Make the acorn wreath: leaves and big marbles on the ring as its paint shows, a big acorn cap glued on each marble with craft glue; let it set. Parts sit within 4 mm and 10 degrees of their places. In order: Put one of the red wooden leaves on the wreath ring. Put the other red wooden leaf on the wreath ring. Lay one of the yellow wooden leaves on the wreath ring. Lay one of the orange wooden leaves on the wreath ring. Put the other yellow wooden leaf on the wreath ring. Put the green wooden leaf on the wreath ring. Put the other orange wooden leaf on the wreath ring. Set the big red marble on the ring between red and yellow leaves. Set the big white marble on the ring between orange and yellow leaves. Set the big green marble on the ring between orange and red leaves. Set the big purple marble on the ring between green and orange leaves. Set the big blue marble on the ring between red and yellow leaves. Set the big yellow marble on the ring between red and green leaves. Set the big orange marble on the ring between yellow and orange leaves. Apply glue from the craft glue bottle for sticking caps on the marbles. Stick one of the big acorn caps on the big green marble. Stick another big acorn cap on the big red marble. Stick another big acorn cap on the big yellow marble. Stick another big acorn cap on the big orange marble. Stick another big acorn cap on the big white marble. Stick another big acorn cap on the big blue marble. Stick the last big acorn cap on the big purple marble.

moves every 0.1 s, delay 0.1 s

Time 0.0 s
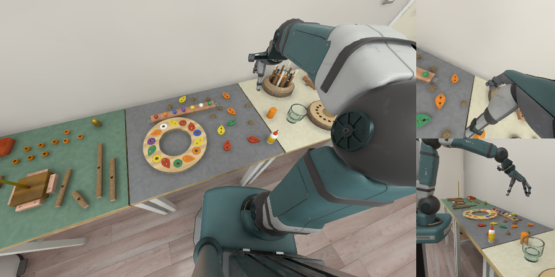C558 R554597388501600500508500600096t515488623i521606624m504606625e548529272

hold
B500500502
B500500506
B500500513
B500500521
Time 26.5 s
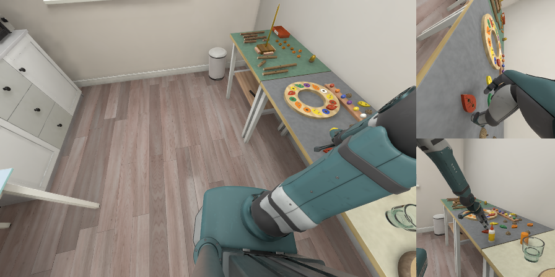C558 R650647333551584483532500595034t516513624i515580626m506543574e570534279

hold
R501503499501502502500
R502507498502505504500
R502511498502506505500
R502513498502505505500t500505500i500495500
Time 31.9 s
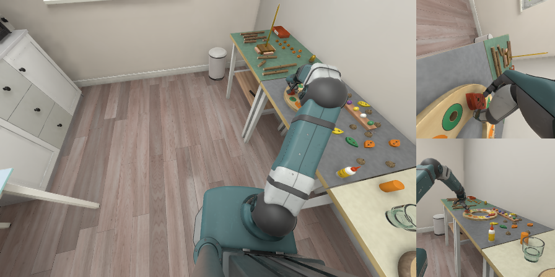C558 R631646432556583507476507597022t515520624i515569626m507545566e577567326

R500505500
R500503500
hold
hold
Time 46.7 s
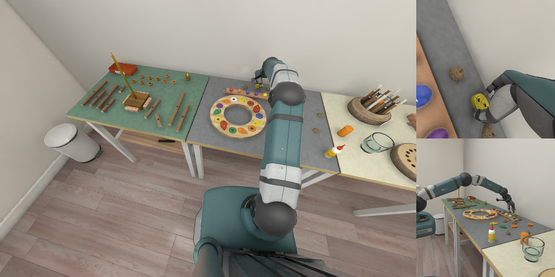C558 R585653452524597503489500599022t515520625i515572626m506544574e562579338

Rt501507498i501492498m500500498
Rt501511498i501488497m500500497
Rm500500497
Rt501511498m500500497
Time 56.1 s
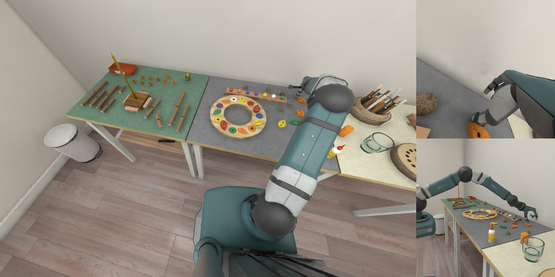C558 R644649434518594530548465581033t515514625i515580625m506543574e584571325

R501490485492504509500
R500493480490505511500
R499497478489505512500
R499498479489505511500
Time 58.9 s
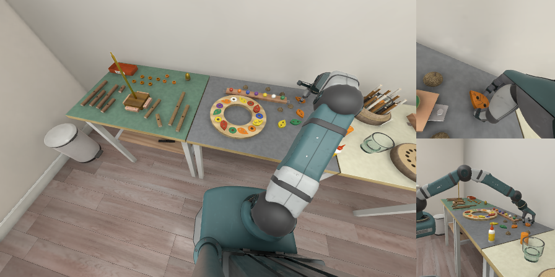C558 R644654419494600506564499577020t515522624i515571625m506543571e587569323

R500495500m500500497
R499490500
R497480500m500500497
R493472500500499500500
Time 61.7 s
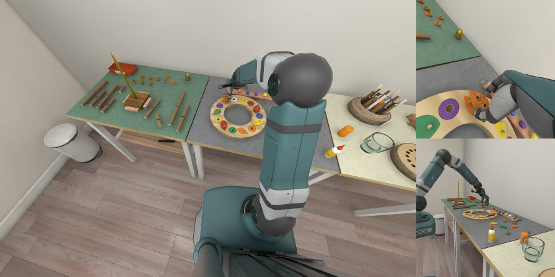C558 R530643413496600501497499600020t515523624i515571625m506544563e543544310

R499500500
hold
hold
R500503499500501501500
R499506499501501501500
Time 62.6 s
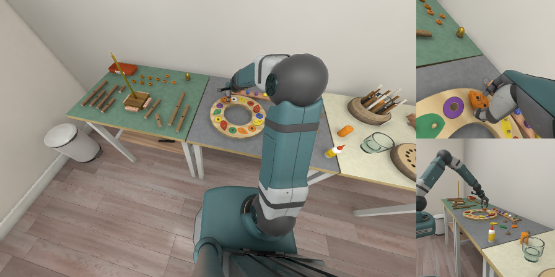C558 R529647413495600501497498600020t515523624i515571625m506544563e543544311

hold
R500501500
hold
hold
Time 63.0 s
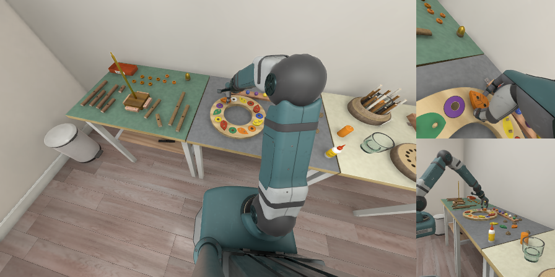C558 R529648413495600502497498600020t515523624i515571625m506544563e543545312

R500501500t501508499i501492499
R500503500t500503500i500497500
Rt500499500i500501500
Rt500497500i500503500
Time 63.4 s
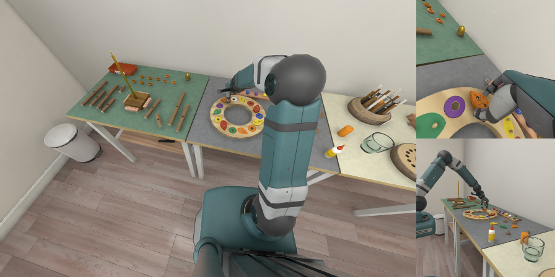C558 R529648413495600502497498600021t515522625i515571625m506544563e543545312

Rt500495500i500505500
Rt500493500i500507500m500499505
Rt500495500i500505500m500499507
Rm500499507
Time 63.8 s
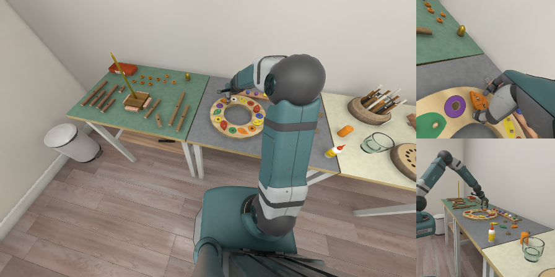C558 R529649413495600501497498600028t515517625i515576626m506544564e543545312

R501499500m500500506
R502492499
R506484497499501500500m500501503
R518480491497503499500
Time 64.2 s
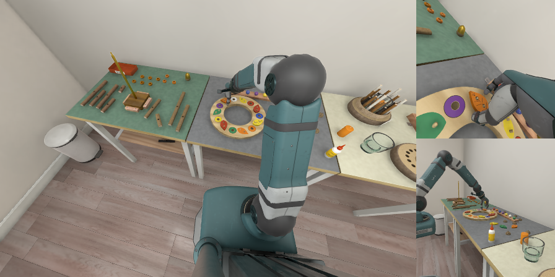C558 R530647413495600502497498600031t515515625i515579625m506543573e543545311

R531482484496505499500
R541488479495507499500
R546493476494508499500t500499500i500502500
R549497475493508499500
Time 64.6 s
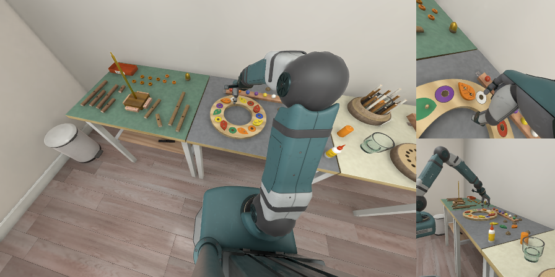C558 R541640407496600497504503600032t515515625i515579625m506544574e547540305

R550499475493509499500
R550500475493509500500
R550501476493510500500
R551500475493510500500
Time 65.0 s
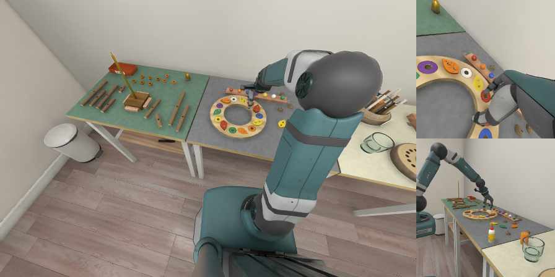C558 R560640396495599488516512598033t515514625i515580625m506544574e552538299

R552500475493510501500
R552500474493510501500
R551500475493510501500
R552501474494511501500
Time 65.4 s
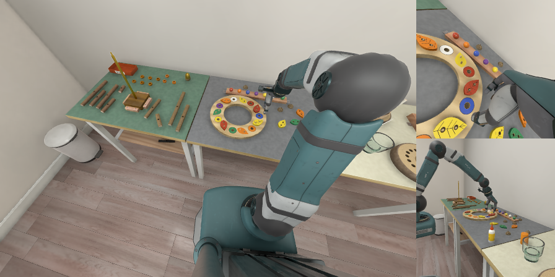C558 R580640386492598480530522593034t515514625i515580625m506544574e557537296

R551501475494511502500
R547503476494510502500
R541505480495508502500
R529507485497506501500
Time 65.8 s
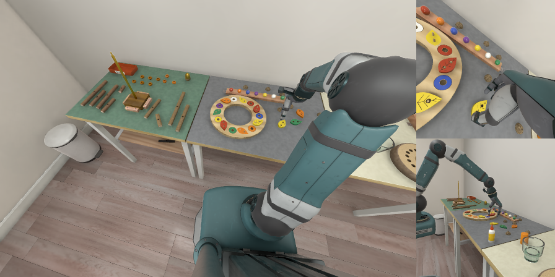C558 R599640376486595473543531585034t515514625i515580625m506544574e564537295

R518507491498503501500
R508505495
hold
hold
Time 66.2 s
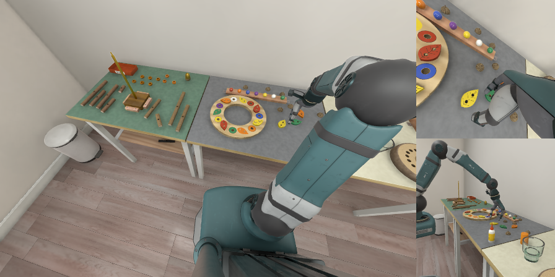C558 R607643371483594470548534581034t515514625i515580625m506544574e567538296

R501500500
R501501500
R500507500500501500500
R500514500
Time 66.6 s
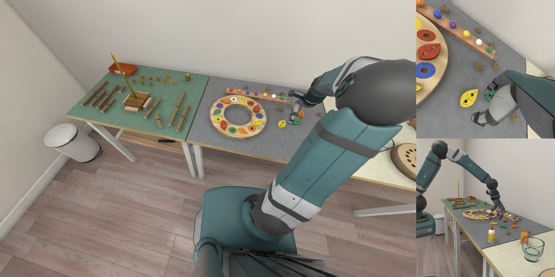C558 R608643371483594470547534581034t515514625i515580625m506544574e567539296

R499518501500500500500
R498517501
R493511503500498500500
R488504505500497500500
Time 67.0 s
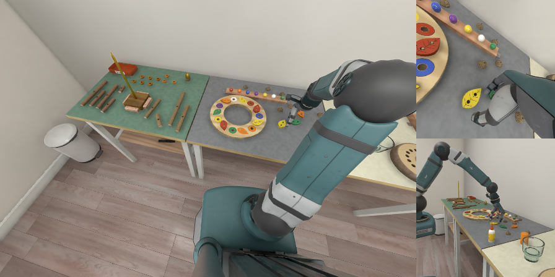C558 R607649372482594470548534581034t515514625i515580625m506544574e569540299

R484501507501496500500
R483500506501496500500
R484500504500496500500
R484499503500496500500
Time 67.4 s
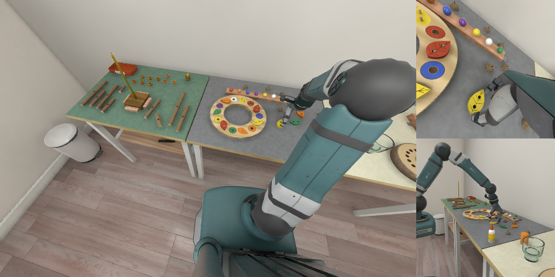C558 R602651374484594470544534583034t515514625i515580625m506544574e567540300

R484500501500497500500
R487498500500498500500
R493492500
R499486499501502500500
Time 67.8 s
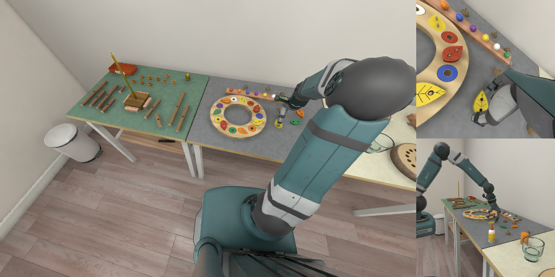C558 R596650374486594469540534585034t515514625i515580625m506544574e565539299

R501487499505507500500
R502492497509512500500
R502497497511515501500
R501498496512516501500
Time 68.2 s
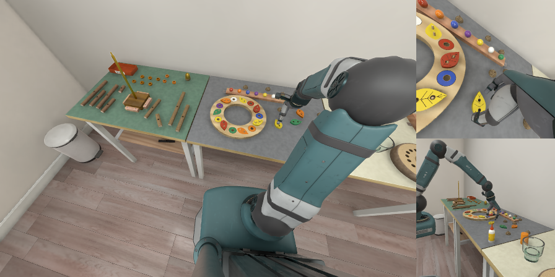C558 R596646374483596477547528583034t515514625i515580625m506544574e563537295

R501499496512516502500
R501499496513515502500
R502500496513515502500
R501500496513515503500
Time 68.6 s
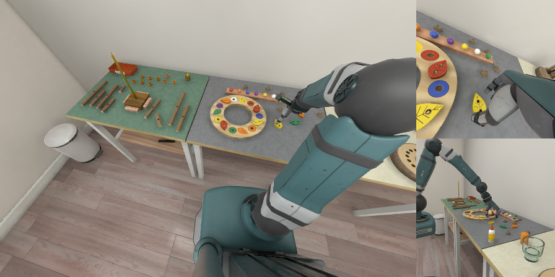C558 R596645373478598498565516574034t515514625i515580625m506544574e561534289

R501500495513515503500
R501500496514514503500
R501500496514514504500
R501501496514513504500
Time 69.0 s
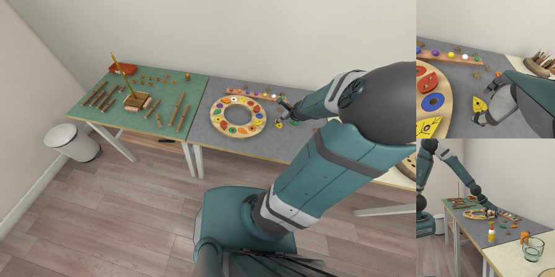C558 R596645373476595522579506561034t515514625i515580625m506544574e559533285

R501501496513512504500
R501503496512510504500
R501505497509508503500
R500506498506505502500
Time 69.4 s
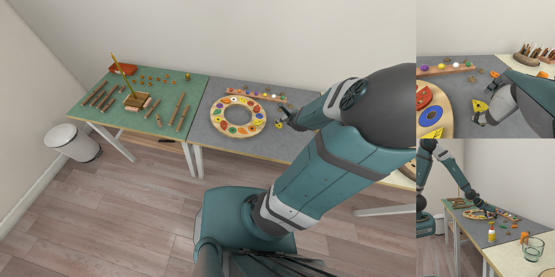C558 R596645372476587544588501547034t515514625i515580625m506544574e559533284

hold
R500501500
R500500500500500500500
hold
R501501500
R502506499501502501500
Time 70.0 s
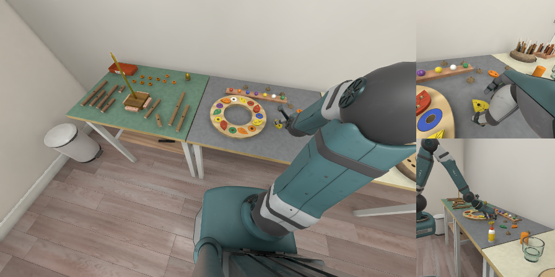C558 R596647372476584549590500543034t515514625i515580625m506544574e560533285

R504511499503503501500
R504513499503503501500
R502513499t500505500i500495500
R501512499
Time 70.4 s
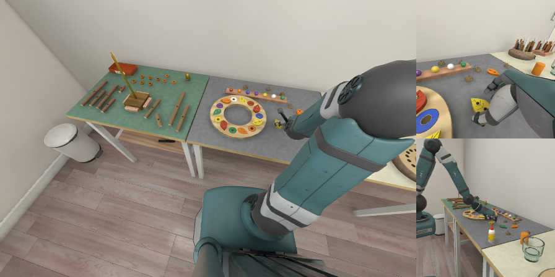C558 R598650371477582552591500541034t515514625i515580625m506544574e562535289

R501510499t500505500i500495500
R501506500t500505500i500495500
Ri500495500
Rt499504500i500495500
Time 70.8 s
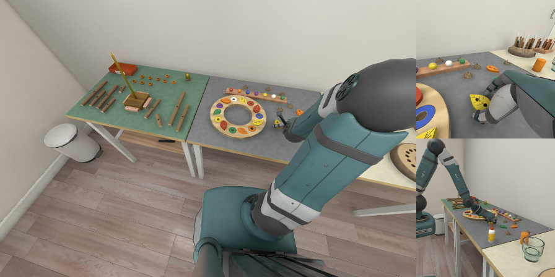C558 R598654371477582553592500540026t516518625i515575626m506544574e564536292

Rt499505500i500494500
Rt499505500i500494500
Rt499506500i500494500
Rt499504499i500496499
Rt499509498i501492498m500500498
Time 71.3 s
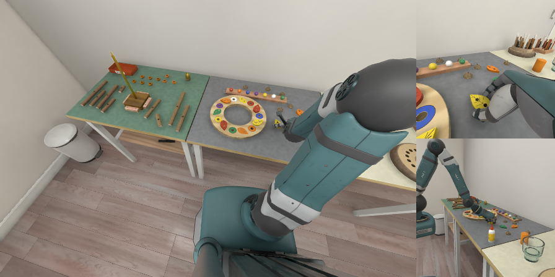C558 R598654372477582553592499540022t517520625i515570626m506544574e564536292

Rt499512497i501489497m500500497
R500501500m500500497
R500500500t499512497i501489497m500500497
Rt499512498m500500497
R500499499
R500496500t499508499i500492499m500500497
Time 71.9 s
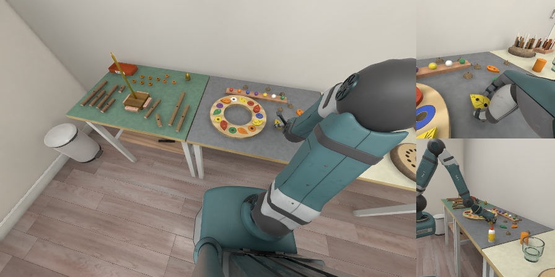C558 R598654371477582553592500540020t516522624i515570625m506544570e564536292

R500491500t499506499i500495499m500500497
R497484503t501506499m500500497
R493479507500498500500i501494499m500500499
R483477518500495500500
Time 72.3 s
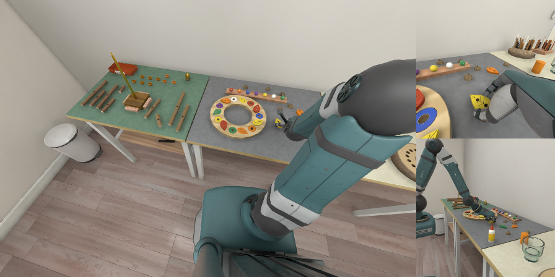C558 R597650372477582553591500540021t515521625i515570625m506544566e562535289

R473479528500492500500
R465485537500490501500i501493499
R461492541500489501500t500507499i501492499
R459497543500489501500t500508498i501491498m500500499
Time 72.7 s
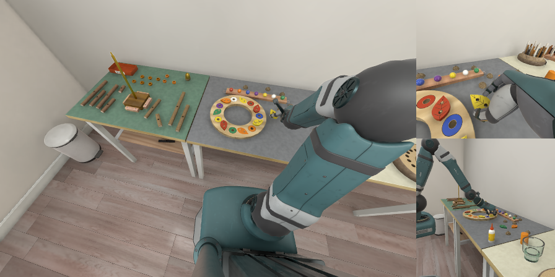C558 R588642382471582550587500550021t516521625i515570626m506544566e558533287

R457499543501489500500t501510498i501490498m500501498
R457500543501489501500t501511498i501489498
R458502542501490501500t501512498m500501498
R460503539501491501500
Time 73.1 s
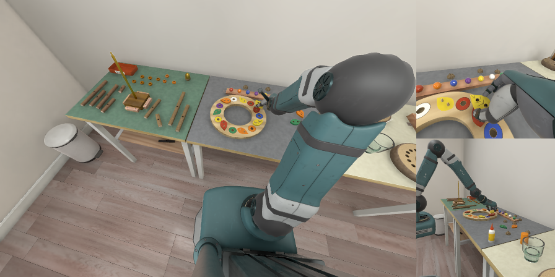C558 R571641399463581545578501562021t516521624i515569626m506545564e555536296

R464504534500493501500i502489497
R474506525500495501500
R484508515501497500500
R493506507t501510498i501491498
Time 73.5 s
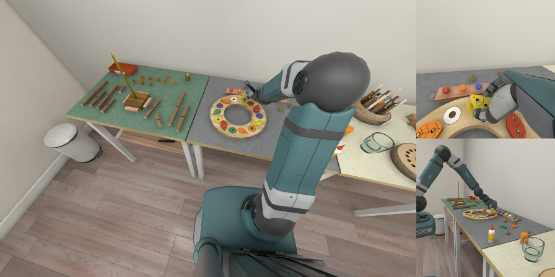C558 R557643413458581541571502570021t516522624i515569625m506545563e553541306

Rt501507499i500494499
R499500500500500500500t501506499i500495499m500499501
Rm500499502
Rm500499503
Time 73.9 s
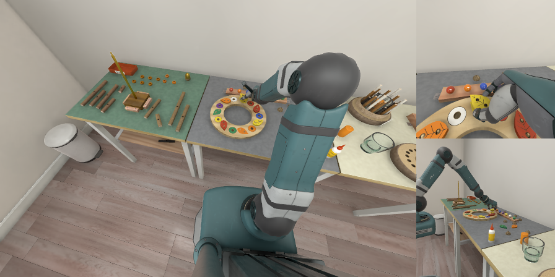C558 R555644415458581541570501571021t516521624i515570625m506545563e552542308

R500503500500501501500
R499506500501501502500
R499507500
R499506500
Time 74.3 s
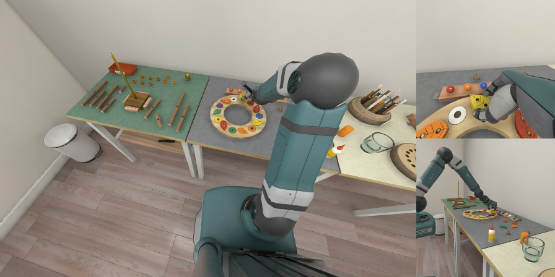C558 R555645415457580542571501570021t516522624i515570625m506544566e552543308

R500505499500500500500
R500504500
R501503500
hold
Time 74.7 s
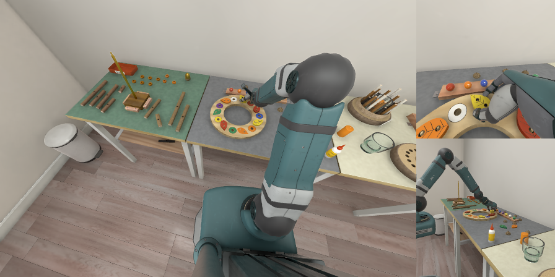C558 R555648414457580542571501570021t516522624i515570625m506544566e552544310

hold
hold
R500501500t500503500i500497500
R500502500t500501500i500499500
R500502500t500498500i500502500
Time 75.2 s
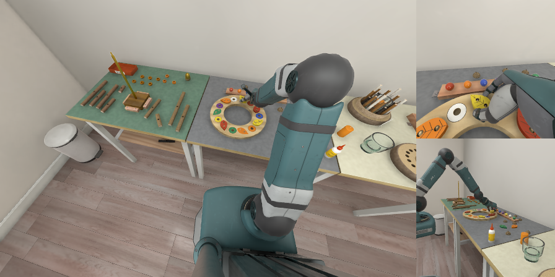C558 R555648414457580542571501570021t516521625i515571626m506544566e553544310

Rt500496500i500504500
Rt500492500i500508500m500500502
Rt499494500m500499505
Rt499497500m500500506
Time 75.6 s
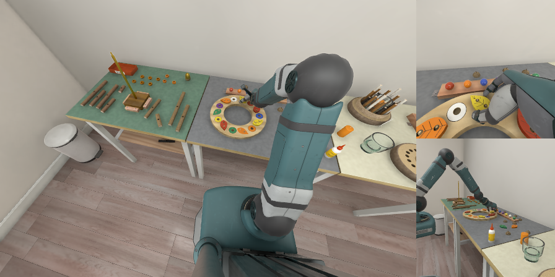C558 R555649414457580542571501570030t516516625i515576626m506544567e553544310

Rm500500505
R500499499m500500503
R504493497499500499500m500500502
R510487493497500498500
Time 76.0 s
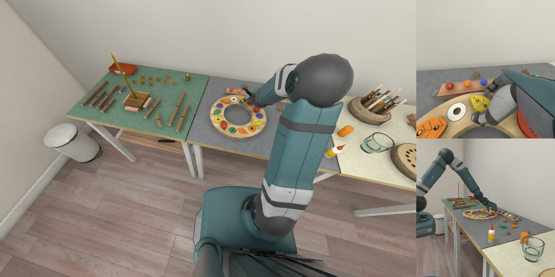C558 R555648414457580542571501570032t515514625i515579626m506544573e553544310

R523485485494499495500
R535488478490498492500
R543492473488498490500
R547496471487497491500t500499500i500501500
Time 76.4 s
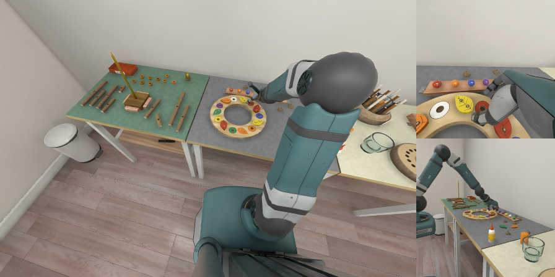C558 R566643407463587533570503571032t515514625i515579626m506544574e554540304

R548498469486497491500
R549497469486497492500
R549497469486497494500
R549497470486497495500
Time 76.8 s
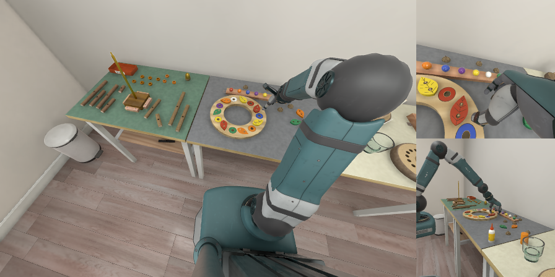C558 R585642394473595514568508573033t515514625i515580626m506544574e559537297

R550498470486496496500
R550499470486496496500
R550499469486495498500
R550498469486495499500
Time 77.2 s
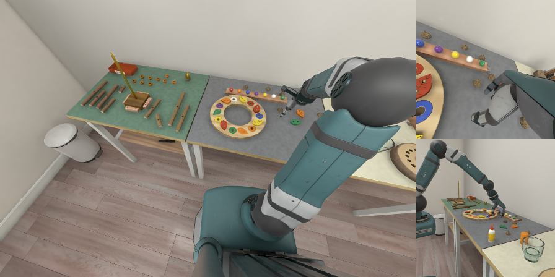C558 R605642381478597494564519574034t515513625i515580626m506544574e564537295

R547499471488496500500
R541501474490496501500
R530504481493497501500
R520506488495498501500
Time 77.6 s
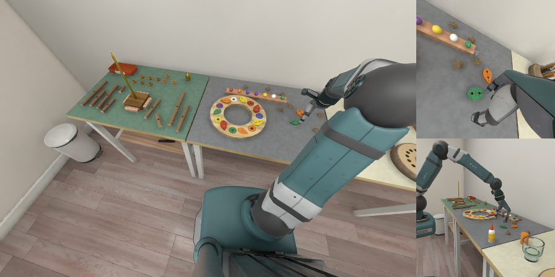C558 R622642369479595476560532574034t515513625i515580626m506544574e572540296

R510504494
hold
hold
hold
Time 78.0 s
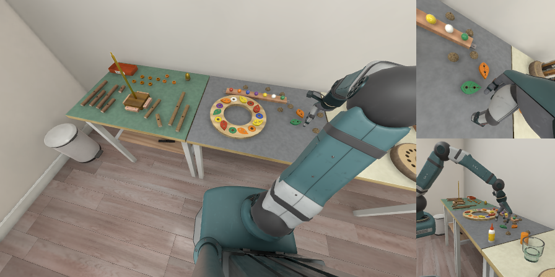C558 R626643367478594473559534573034t515513625i515580626m506544574e575541297

R501508500
R501516501
R500519503500499500500
R498516506
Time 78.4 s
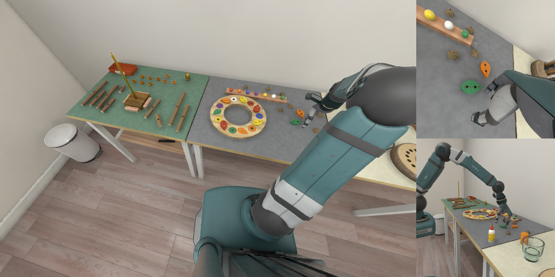C558 R626647367479594473559534573034t515513625i515580626m506544574e576542298

R497510510500498500500
R496504515501497499500
R495500518501497499500
R493499518500497500500
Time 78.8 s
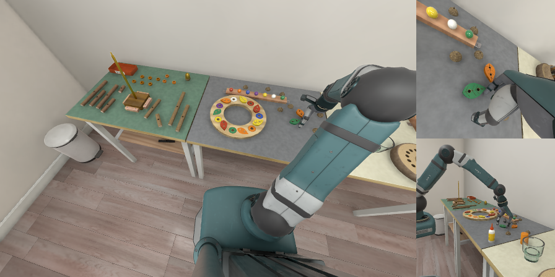C558 R625651372480594473556533576034t515513625i515580626m506544574e577545301

R490500517500496500500
R488500515500496500500
R486499513500496500500
R485500511500496500500
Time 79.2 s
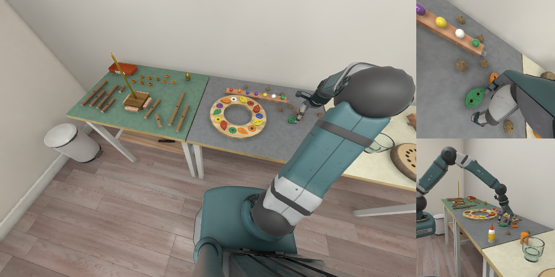C558 R621650379481594472552534578034t515513625i515580626m506544574e577546305

R483501509500496500500
R481500507500497500500
R481500504500497500500
R481500502500497500500
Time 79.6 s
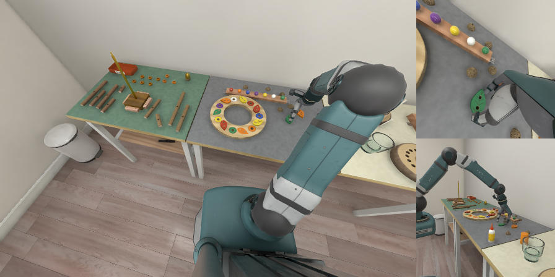C558 R614651382483594471548534581034t515513625i515580626m506544574e574546306

R481500500500497500500
R481500498500497500500
R481500495500497500500
R482499493500497500500
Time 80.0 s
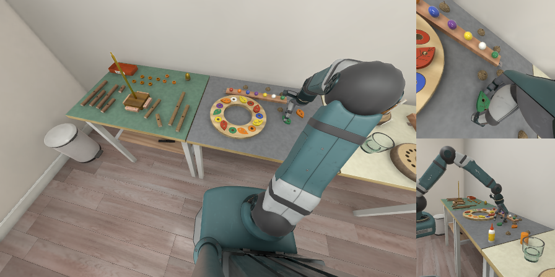C558 R607651381484594470544534583034t515513625i515580626m506544574e571545305

R483499491
R484500490500498500500
R486500488
R487500486
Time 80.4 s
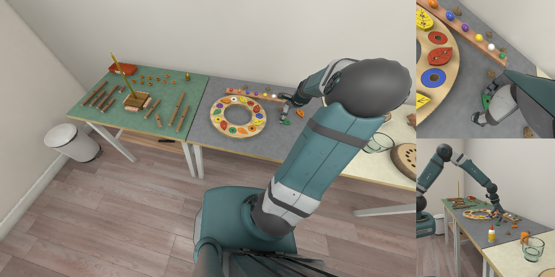C558 R600651377485594470541533585034t515513625i515580626m506544574e567542302

R489500485500499500500
R490500484
R491500484
R493500483
